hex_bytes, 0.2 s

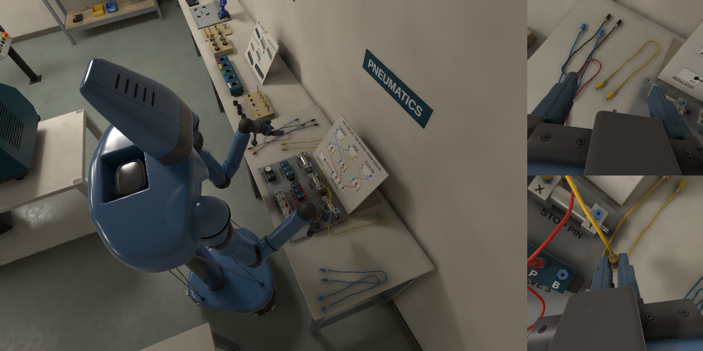R 188 1227 589, 50 83 23, 82 -38 -43, 11. L -49 1116 1082, 58 64 50, 65 0 -76, 94. Base. Camera 2134, -8 82 57, 100 10 0

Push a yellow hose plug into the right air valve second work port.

81F71C7458119A8A0CFF6800800800800800800000800800800
